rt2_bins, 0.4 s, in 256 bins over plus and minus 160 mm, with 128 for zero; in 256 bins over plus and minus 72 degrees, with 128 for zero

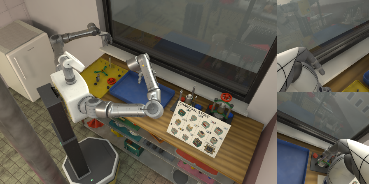R 536 -183 1252, -1 0 -100, 100 0 -1, 104, tips 9 -10 133, 25 112 135, 6 113 135, -11 113 131. L 633 555 1089, 5 -34 -94, -99 -15 0, 20, tips 14 -26 134, 17 -76 136, 7 -47 80, -11 -43 71. Base. Camera -178 -1135 2407, 38 56 -74, 82 -57 -1

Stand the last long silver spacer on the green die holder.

0 126 131 129 128 128 128 0 128 128 128 128 128 128 128 128 128 128 128 128 127 131 128 128 128 128 208 128 128 128 128 128 128 128 128 128 128 128 128 128 128 128
